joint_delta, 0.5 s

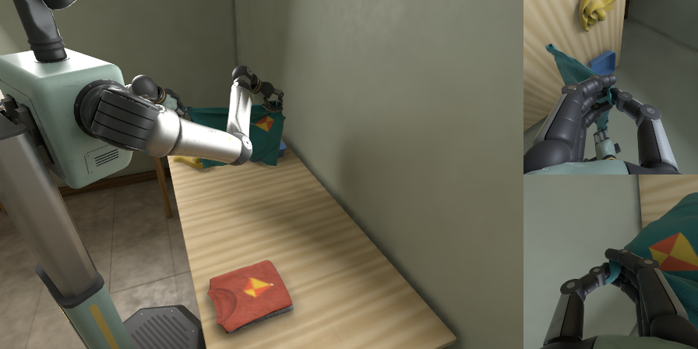R joints 53 7 -43 76 5 -82 -109, 808 -92 411, 74 -20 -64, -46 54 -70, 0, tips 0 -6 143, 23 1 144, 0 12 148, -23 3 144. L joints 25 31 -41 143 -8 -114 -87, 497 169 414, 73 22 -64, 43 58 69, 0, tips 0 7 144, 23 -1 144, 0 -11 148, -23 -3 144. Torso joints 918. Base. Camera -195 -813 897, 64 52 -57, 63 -78 0

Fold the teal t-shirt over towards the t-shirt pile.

R561413463324508581537499t500507497i500500500m500489495r500499499 L490512508502505513495500t500491496m500510496r500501499 B500500500
